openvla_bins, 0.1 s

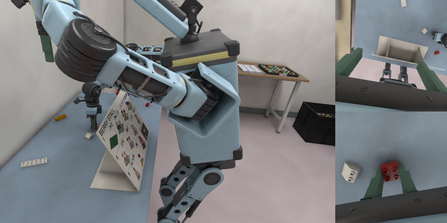R -407 72 1170, -10 88 47, -15 -48 86, 30. L -332 -181 650, -9 88 47, 1 -47 88, 110. Base. Camera 681, 9 -88 -47

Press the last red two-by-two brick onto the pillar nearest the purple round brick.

130 115 129 128 129 128 0 128 128 128 128 128 128 255 128 128 128
